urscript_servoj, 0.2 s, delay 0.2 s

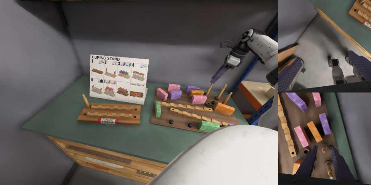R joints 91 86 -79 37 -88 92 -67, 320 -772 164, 20 7 -98, 32 -95 0, 40. L joints 144 27 -127 72 -44 99 -146, 480 216 404, 0 0 -100, 0 -100 0, 128. Torso joints 384. Base. Head -36 40. Camera 139 -50 533, 62 -45 -64, -59 -81 0
servoj([1.5890, 1.5034, -1.3819, 0.6459, -1.5358, 1.6141, -1.1737]) # right
rq_move(176) # right
servoj([2.5091, 0.4676, -2.2081, 1.2613, -0.7766, 1.7332, -2.5550]) # left
rq_move(0) # left
set_torso([0.384])
set_base([0.000, 0.000, 0.0000])
set_head([-0.6267, 0.6967])

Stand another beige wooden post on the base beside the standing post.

servoj([1.5563, 1.5101, -1.3964, 0.6528, -1.5026, 1.5825, -1.1737]) # right
servoj([2.5087, 0.4667, -2.2079, 1.2605, -0.7763, 1.7336, -2.5549]) # left
set_base([0.000, 0.000, -0.0001])
